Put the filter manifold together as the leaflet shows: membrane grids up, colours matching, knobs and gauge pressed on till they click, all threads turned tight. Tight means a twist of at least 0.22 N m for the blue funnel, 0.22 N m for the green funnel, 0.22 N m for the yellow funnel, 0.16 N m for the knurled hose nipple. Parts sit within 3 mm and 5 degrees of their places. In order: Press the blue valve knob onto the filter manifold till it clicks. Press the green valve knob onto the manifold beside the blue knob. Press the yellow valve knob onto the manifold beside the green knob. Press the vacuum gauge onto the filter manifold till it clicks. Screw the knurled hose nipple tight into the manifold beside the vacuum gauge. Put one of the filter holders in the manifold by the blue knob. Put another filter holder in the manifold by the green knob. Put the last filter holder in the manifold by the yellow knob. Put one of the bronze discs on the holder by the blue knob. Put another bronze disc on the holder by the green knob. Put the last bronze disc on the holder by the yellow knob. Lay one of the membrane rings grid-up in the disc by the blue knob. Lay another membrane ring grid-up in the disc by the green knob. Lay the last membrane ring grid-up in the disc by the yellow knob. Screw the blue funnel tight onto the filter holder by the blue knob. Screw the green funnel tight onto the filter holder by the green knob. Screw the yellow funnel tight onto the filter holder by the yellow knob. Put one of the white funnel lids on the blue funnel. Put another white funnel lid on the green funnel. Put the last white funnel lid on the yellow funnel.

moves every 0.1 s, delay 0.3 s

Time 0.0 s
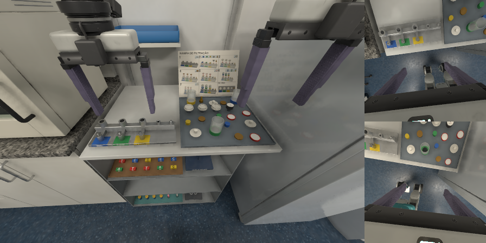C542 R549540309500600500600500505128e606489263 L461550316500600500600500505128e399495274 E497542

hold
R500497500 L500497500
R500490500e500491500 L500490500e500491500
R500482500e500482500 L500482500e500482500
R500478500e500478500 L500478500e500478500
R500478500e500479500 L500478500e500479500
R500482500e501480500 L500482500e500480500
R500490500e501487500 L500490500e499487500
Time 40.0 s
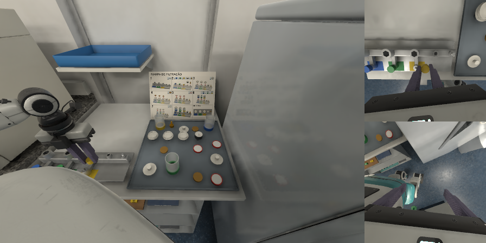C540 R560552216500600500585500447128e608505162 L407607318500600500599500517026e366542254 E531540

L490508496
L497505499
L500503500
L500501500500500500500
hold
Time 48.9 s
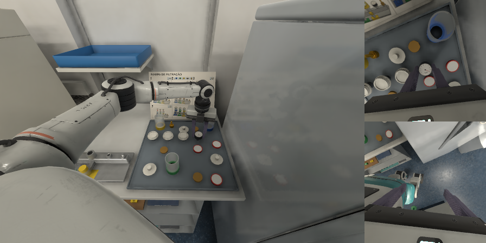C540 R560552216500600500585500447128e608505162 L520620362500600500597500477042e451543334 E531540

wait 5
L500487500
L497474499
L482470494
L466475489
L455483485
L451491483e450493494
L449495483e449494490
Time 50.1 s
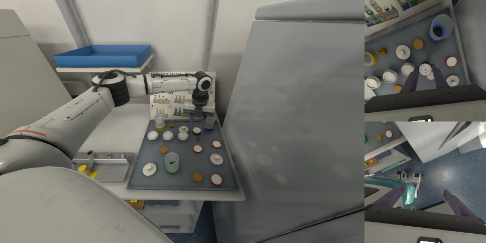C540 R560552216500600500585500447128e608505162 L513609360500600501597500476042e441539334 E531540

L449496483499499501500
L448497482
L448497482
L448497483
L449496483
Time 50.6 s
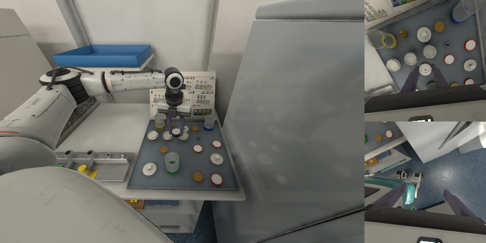C540 R560552216500600500585500447128e608505162 L486605351501600501597500477042e413536328 E531540

L449496483
L449497483
L449497483
L449496483499499501500
L449496483
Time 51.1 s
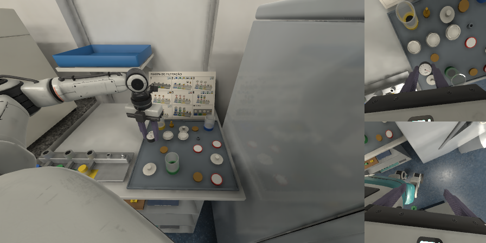C540 R560552216500600500585500447128e608505162 L458603342501600501597500477042e388537312 E531540

L449497483
L450497483e477506450
L452498484e481508452
L462503487500499500500
L473506491
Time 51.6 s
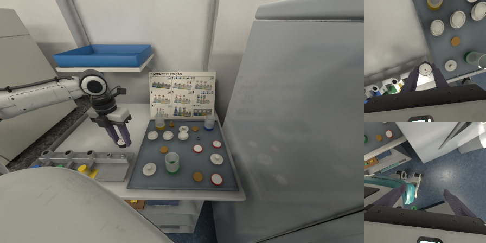C540 R560552216500600500585500447128e608505162 L432602334500600500598500478042e374539292 E531540

L486506495
L495505499
hold
hold
hold
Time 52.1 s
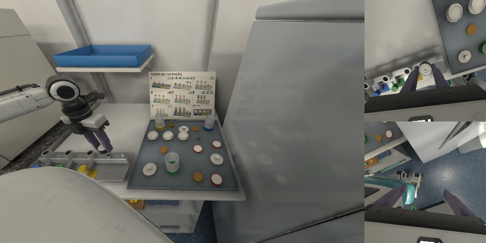C540 R560552216500600500585500447128e608505162 L417604329500600500598500479042e367541273 E531540

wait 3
L500503500
L501507500
L500509499
L500509500
L500509500
L500508500
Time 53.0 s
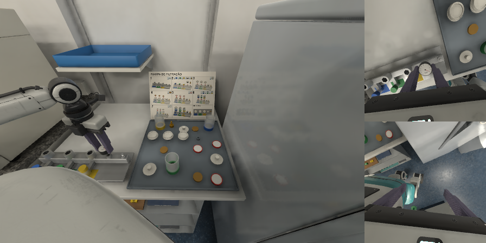C540 R560552216500600500585500447128e608505162 L417606329500600500598500479042e367541273 E531540

L500505500
hold
hold
L500504500
L500506500
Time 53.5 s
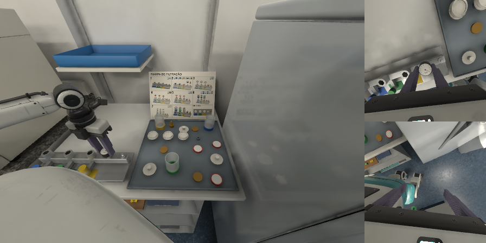C540 R560552216500600500585500447128e608505162 L417610329500600500598500479042e367540273 E531540

L500509500
L500511500
L500511500
L500510500
L500507500
L500504500
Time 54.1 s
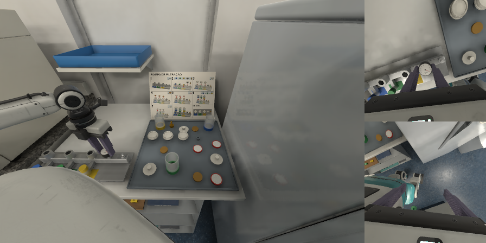C539 R560552216500600500585500447128e608505162 L417610330500600501598500479042e367540274 E531540

L500500500
L500497500
hold
hold
hold
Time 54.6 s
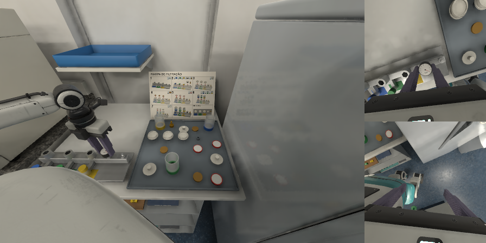C540 R560552216500600500585500447128e608505161 L417610329500600500598500479042e367540273 E531540

L501498500
L501500500500501500512e501502502
Le500503500
hold
hold
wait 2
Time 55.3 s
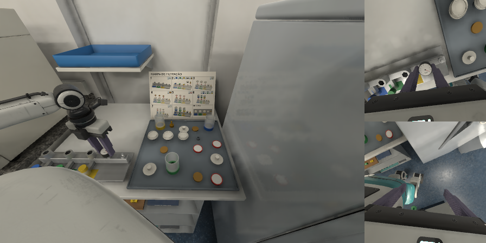C540 R560552216500600500585500447128e608505162 L417610329500600500598500478042e367541273 E531540

L499499500
L500488500
L503477502500500500486
L514474512500501500500
L525476524499504500500
L533482532499506500500
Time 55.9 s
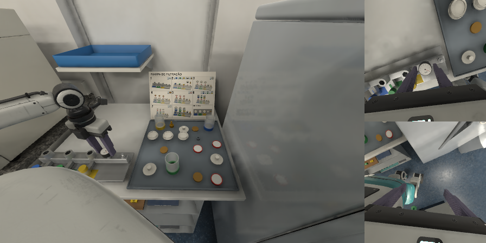C540 R560552216500600500585500447128e608505162 L417608329500600500598500478054e367541273 E531540

L536488534500507500500
L536491534501508500500
L537491534501507500500
L537492535501507500500
L537493535501507500500
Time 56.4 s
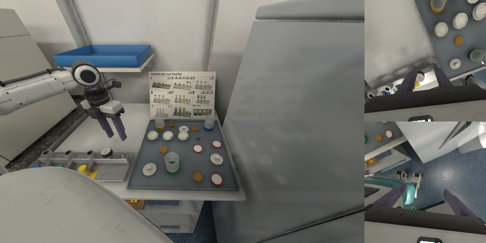C540 R560552216500600500585500447128e608505162 L433596344500600499595500469048e378538298 E531540

L537493535501507500500e535492534
L537492535501507500500e538490532
L537493535501507499500e538493528
L537495535501508499500e540495525
L536499535501509500500e542495522
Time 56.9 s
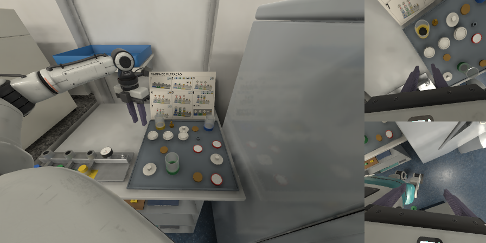C540 R560552216500600500585500447128e608505162 L451593360500600499591500458040e393536316 E531540

L536504535501509500500e545498520
L535513534501507500500e545502516
L531522531502505500500e543504513
L521534522502503500500
L512541514
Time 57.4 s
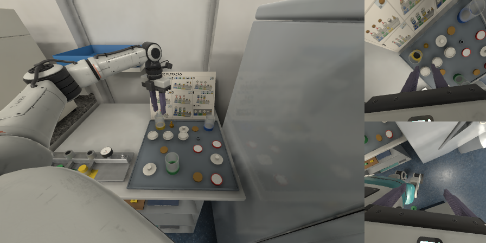C540 R560552216500600500585500447128e608505162 L474592381500600498582499443040e422533331 E531540

L504539507
L501530503
L499518501
L499508500
L499503500
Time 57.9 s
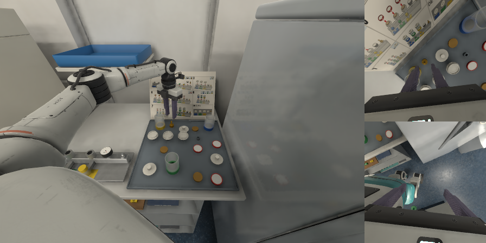C540 R560551216500600500585500447128e608505162 L483608389500600499580500440040e432539334 E531540

hold
hold
hold
hold
L500508500
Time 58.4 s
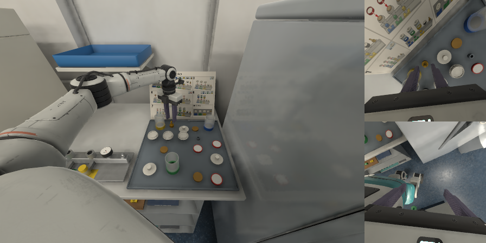C540 R560551216500600500585500447128e608505162 L483613389500600500580500440040e432541333 E531540

L500516501
L500521501
L500521500
L500519500
L500516500
L500509500
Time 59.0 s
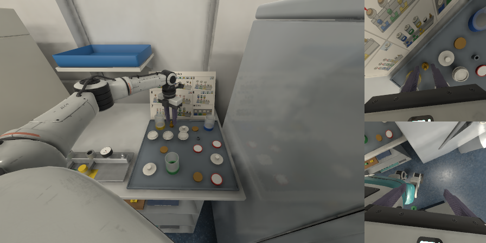C540 R560551216500600500585500447128e608505162 L482621389500600500580500440040e433545333 E531540

hold
hold
L500500500500500500460
hold
L500500500
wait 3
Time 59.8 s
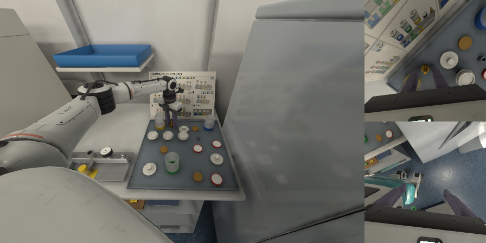C540 R560551216500600500585500447128e608505162 L482625389500600500580500440040e433547333 E531540

hold
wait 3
L500487500
L500473500e497485501
L500461500
L499454499
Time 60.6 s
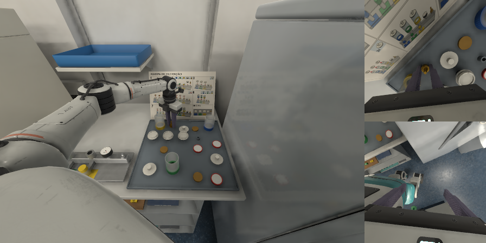C540 R560551216500600500585500447128e608505161 L482623389500600500580500440026e433546333 E531540

L496451495
L491453489
L486464482499499500500
L483477478499496500500
L481487477499490500500e470493490
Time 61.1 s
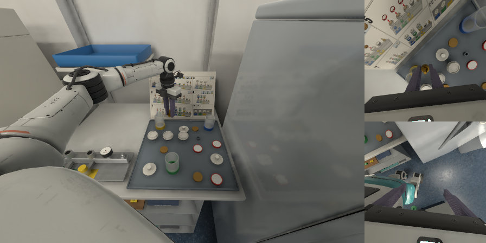C540 R560551216500600500585500447128e608505162 L480599387500600501580500440026e428536333 E531540

L481493477499485500500
L480498474499483500500
L478501472499483500500
L474504469499482500500
L472507466499482500500
